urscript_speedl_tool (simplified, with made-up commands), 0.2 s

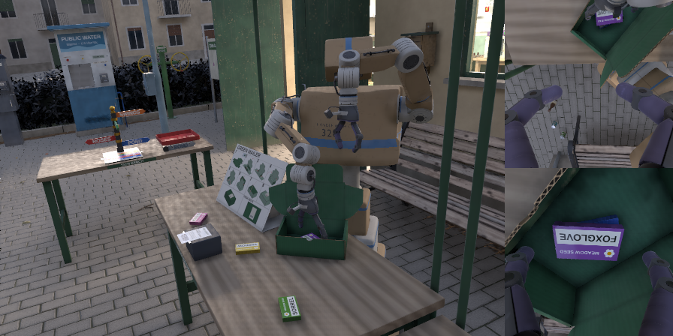R 166 695 1243, 12 99 6, -48 1 87, 126, tips 0 -73 146, 0 72 146. L 294 387 1244, -3 99 -10, -40 7 91, 59, tips 0 38 138, 0 -38 139. Base. Camera 800, -3 33 94, 100 8 0

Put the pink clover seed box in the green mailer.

right: speedl(in_tool([0.001, -0.027, -0.202, 0.00, 0.00, 0.00]), a=5)
right: rq_move(0)
right: set_thumb([0.000, 0.000, 0.000])
right: set_index([0.000, 0.000, 0.000])
left: speedl(in_tool([0.000, 0.000, 0.000, 0.00, 0.00, 0.00]), a=5)
left: rq_move(135)
left: set_thumb([0.000, 0.000, 0.000])
left: set_index([0.000, 0.000, 0.000])
set_base([0.000, 0.000, 0.00])
